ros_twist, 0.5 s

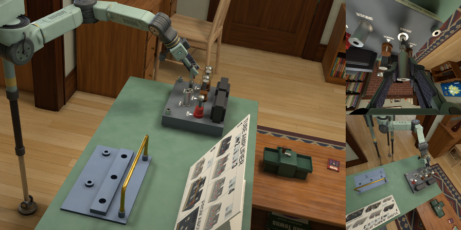R 864 270 162, 60 25 -76, -37 93 1, 24. Base. Camera 1063 -1277 960, -14 82 -55, 97 24 11

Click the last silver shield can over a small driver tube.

twist: {linear: {x: 0.002, y: -0.001, z: -0.063}, angular: {x: 0.00, y: 0.00, z: 0.02}}
gripper: {position: 0.000}
cmd_vel: {linear: {x: 0.000, y: 0.000}, angular: {z: 0.000}}
